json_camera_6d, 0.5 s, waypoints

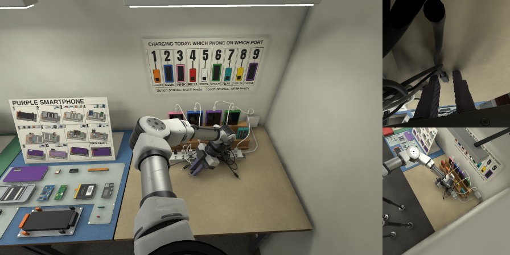R 11 194 822, -58 74 34, 42 64 -65, 20. Base. Head -3 44. Camera 726, 0 -72 -69
{"arm": {"position": [0.011, 0.194, 0.822], "rotation": [0.692, 0.231, 0.683, 0.425, 0.635, -0.645], "gripper": 0.020}, "base": [0.000, 0.000, 0.000], "head": [-0.047, 0.767]}

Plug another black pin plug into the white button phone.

{"arm": {"position": [0.011, 0.196, 0.823], "rotation": [0.695, 0.227, 0.682, 0.425, 0.636, -0.644], "gripper": 0.000}, "base": [0.000, 0.000, 0.000], "head": [-0.047, 0.767]}
